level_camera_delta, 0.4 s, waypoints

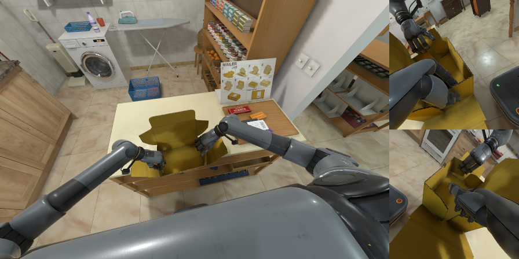R 70 675 344, -2 100 2, -97 -1 -23, 0, tips 67 95 79, 27 73 101, 6 75 107, -15 70 102. L -188 680 230, 4 99 -15, -97 0 -25, 0, tips 16 -40 124, 24 -53 124, 6 -52 125, -13 -50 122. Base. Head -12 55. Camera 1580, 0 82 58, 100 0 0

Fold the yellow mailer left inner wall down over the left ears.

R501503500499500499500t499500500i500500500m500500500r500502501 L497513515481499495500t506462479i498518491m500512494r501507496 B500500500 E499499
